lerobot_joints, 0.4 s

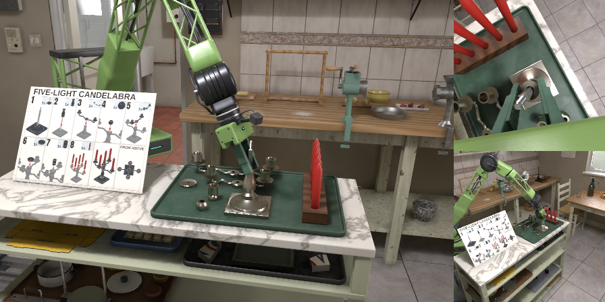R joints 4 33 106 36 22 120, 908 -1 112, 40 19 -90, 43 -90 0, 30. Torso joints 572. Base. Camera 1585 -669 511, -71 61 -34, 65 76 1
{"j1.pos": 3.6, "j2.pos": 33.1, "j3.pos": 105.7, "j4.pos": 35.6, "j5.pos": 21.8, "j6.pos": 119.8, "grip.pos": 29, "t1.pos": 572.0, "forward.pos": 0.0, "left.pos": 0.0, "turn_left.pos": 0.0}

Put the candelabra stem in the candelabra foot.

{"j1.pos": 3.5, "j2.pos": 33.2, "j3.pos": 105.7, "j4.pos": 34.5, "j5.pos": 21.5, "j6.pos": 120.6, "grip.pos": 50, "t1.pos": 571.9, "forward.pos": -0.1, "left.pos": 0.0, "turn_left.pos": 0.0}
